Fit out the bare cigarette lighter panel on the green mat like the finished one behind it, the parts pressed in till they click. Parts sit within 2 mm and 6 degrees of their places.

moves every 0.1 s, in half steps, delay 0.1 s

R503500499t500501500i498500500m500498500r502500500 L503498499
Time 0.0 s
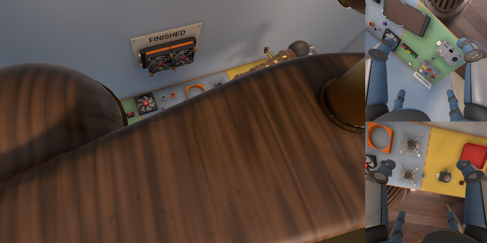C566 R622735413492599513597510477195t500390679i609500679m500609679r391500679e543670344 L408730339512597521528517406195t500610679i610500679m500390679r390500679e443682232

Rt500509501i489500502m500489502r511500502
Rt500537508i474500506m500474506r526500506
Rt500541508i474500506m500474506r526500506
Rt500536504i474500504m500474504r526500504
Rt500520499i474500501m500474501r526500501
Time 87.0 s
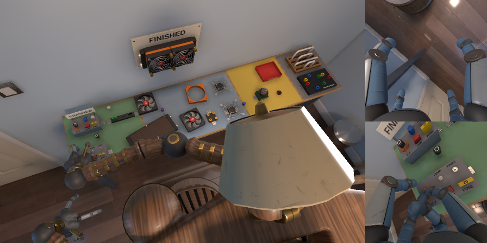C566 R386782318470582550541558430000t500455679i509498678m500474613r491498678e506709315 L378829247512597521528517406195t500610679i610500679m500390679r390500679e461760180

R503526503i502507501r496507503
R503526503i504511502r494510504
R504528506i504515502r490514505
Ri505518502r487517506
R505526504
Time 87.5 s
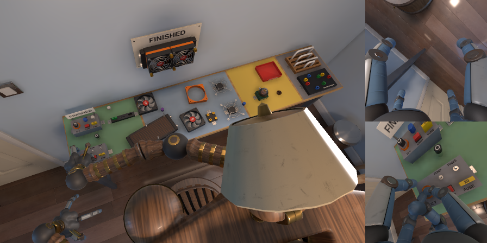C566 R386782318469581550542559431000t500455679i509497678m500474613r493497677e506709314 L379829247512597521528517406195t500610679i610500679m500390679r390500679e460760180

R506520502
R508510501
R509498497
R510490495
R507490492i502493501r499495500
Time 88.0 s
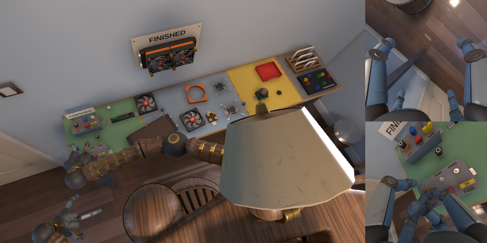C566 R386781319470581550542558430000t500455679i508505678m500474613r491504679e506709316 L378830247512597521528517406195t500610679i610500679m500390679r390500679e460760181

Ri503485501r500490498
Ri503483501r503485496
Ri500495500r502496498
Ri499505500r500503501
Rr500507502
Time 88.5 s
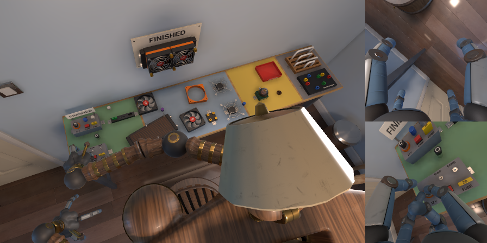C566 R386780318470582549542558430000t500455679i511492679m500474613r491493677e506708316 L378829247512597521529517406195t500610679i610500679m500390679r390500679e461760180

R506498502i499505500r500504501
Rr500502500
hold
hold
Ri511500501r489500501
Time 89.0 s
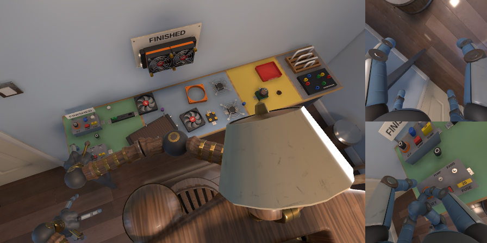C566 R387780318470582549542557430000t500455679i510500679m500474613r490500679e506708317 L378829247512597521528517406195t500610679i610500679m500390679r390500679e460760180

hold
Ri511500501r489500501
Ri511500500r489500500
hold
Ri505500499
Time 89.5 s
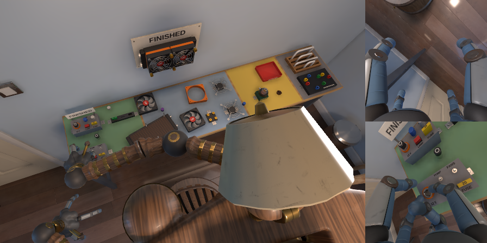C566 R387780318470582549542557430000t500455679i524500680m500474613r477500679e506708317 L378829247512597521528517406195t500610679i610500679m500390679r390500679e460760180

hold
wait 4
R503498497
hold
hold
hold
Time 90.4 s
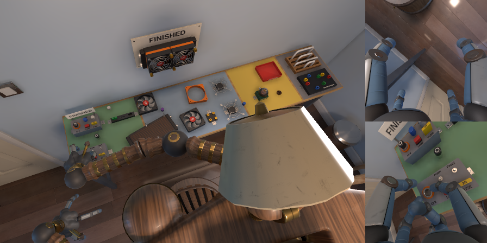C566 R387780318470582549542557430000t500455679i527500679m500474613r473500679e506708316 L378829247512597521528517406195t500610679i610500679m500390679r390500679e460760180

R513484517502498501500
R525470540502496501500
R535468566501492503500e538506578
R545476587503488503500e555510596
R548488598505484504500
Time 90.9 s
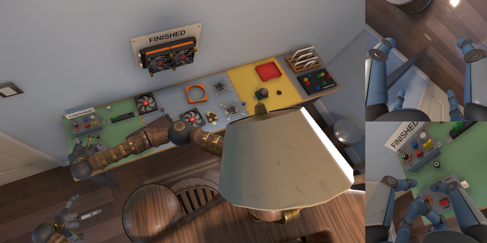C566 R392775329467581549545559433000t500455679i527500679m500474613r473500679e511708328 L378829247512597521528517406195t500610679i610500679m500390679r390500679e460760180

R543494599505484504500
R540500597505484504500
R539502599505482504500
R538506601505480504500
R536508602505482504500
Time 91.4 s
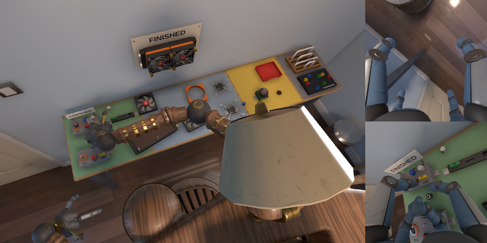C566 R403774357456577547553564444000t500455679i527500679m500474613r473500679e531711354 L378829247512597521528517406195t500610679i610500679m500390679r390500679e460760180

R532510601504482506500
R529512598503484505500
R526516593503486505500
R521516583503488505500
R516516566503492503500
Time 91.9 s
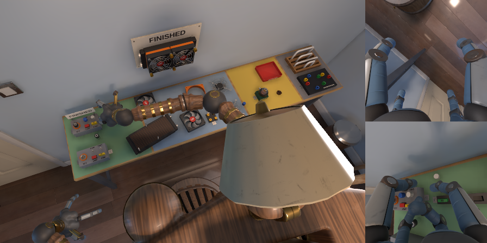C566 R410778384446573542558568456000t500455679i527500679m500474613r473500679e549713368 L378829247512597521528517406195t500610679i610500679m500390679r390500679e460760180

R511514550501494503500
R506514534
R504512520
R502506507502500501500
hold
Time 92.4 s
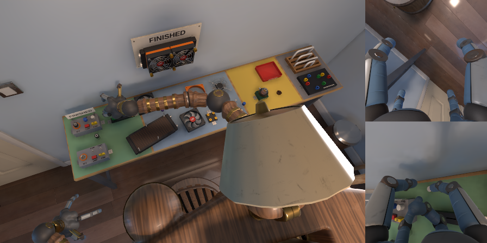C566 R411783395443572540559569458000t500455679i527500679m500474613r473500679e554715370 L378829247512597521528517406195t500610679i610500679m500390679r390500679e460760180

hold
hold
Rt500515504
Rt500519501
Rt500525496
Rt500531488
